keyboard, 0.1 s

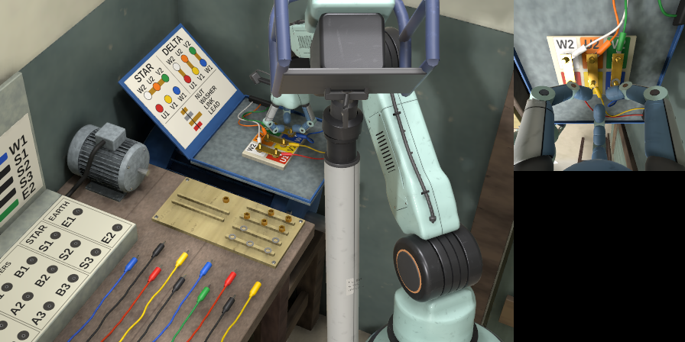R 92 1284 1555, -2 100 1, 84 1 54, 22, tips 0 -19 132, 17 10 133, -16 10 132. Base. Camera 1344, 1 67 74, 100 -2 0

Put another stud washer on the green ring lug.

> a8 r4 s21
